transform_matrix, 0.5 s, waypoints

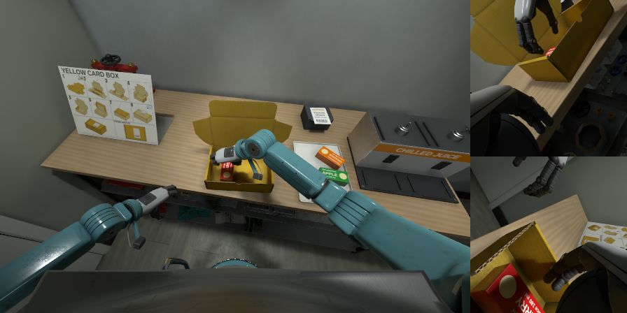R 498 29 839, 34 -3 -94, 7 100 0, 62, tips 15 8 124, 21 85 125, 4 85 125. L 345 237 795, 12 -7 -99, -86 49 -14, 64, tips 15 -7 124, 21 -87 125, 4 -86 125. Base. Head 0 54. Camera 123 0 1407, 58 0 -81, 0 -100 0
right matrix: -0.936 0.074 0.344 0.498 0.070 0.997 -0.026 0.029 -0.345 0.000 -0.939 0.839; gripper: 0.062; thumb: 0.015 0.008 0.124; index: 0.021 0.085 0.125; middle: 0.004 0.085 0.125
left matrix: -0.499 -0.858 0.123 0.345 -0.867 0.494 -0.070 0.237 0.000 -0.142 -0.990 0.795; gripper: 0.064; thumb: 0.015 -0.007 0.124; index: 0.021 -0.087 0.125; middle: 0.004 -0.086 0.125
base: 0.000 0.000 0.000
head: 0.000 0.950

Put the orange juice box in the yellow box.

right matrix: -0.783 0.550 0.289 0.486 0.517 0.835 -0.190 -0.065 -0.346 0.001 -0.938 0.880; gripper: 0.063; middle: 0.005 0.086 0.125
left matrix: -0.499 -0.858 0.123 0.345 -0.867 0.494 -0.070 0.236 -0.001 -0.141 -0.990 0.795
